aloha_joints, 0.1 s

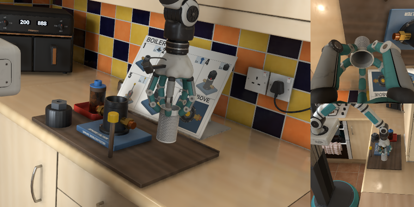R joints -3 43 97 0 40 -39, 622 27 158, 0 0 -100, 75 66 0, 50, tips 0 -32 146, 29 -9 146, 19 26 146, -20 28 146, -32 -10 146. Torso joints 909. Base. Camera -62 -680 477, 63 71 -30, 76 -64 11
[-0.047, 0.755, 1.691, -0.001, 0.691, -0.675, 0.31, 0.000, -0.032, 0.146, 0.029, -0.009, 0.146, 0.019, 0.026, 0.146, -0.020, 0.028, 0.146, -0.032, -0.010, 0.146, 0.909, 0.000, 0.000, 0.000]

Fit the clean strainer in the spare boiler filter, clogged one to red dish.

[-0.050, 0.662, 1.698, -0.001, 0.780, -0.672, 0.22, 0.000, -0.019, 0.141, 0.011, -0.004, 0.138, 0.009, 0.012, 0.139, -0.009, 0.012, 0.138, -0.013, -0.005, 0.138, 0.909, 0.000, 0.000, 0.000]
